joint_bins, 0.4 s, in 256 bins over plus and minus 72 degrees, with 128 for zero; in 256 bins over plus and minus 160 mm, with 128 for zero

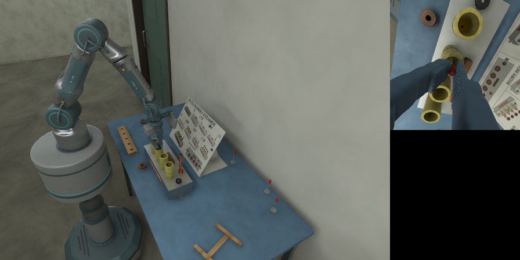R joints 26 25 128 7 24 53, 420 -174 180, 7 2 -100, 99 8 7, 10. Torso joints 271. Base. Camera 113 -1123 1009, 39 70 -60, 88 -47 1

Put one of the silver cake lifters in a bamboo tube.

128 129 128 128 127 128 1 128 128 128 128
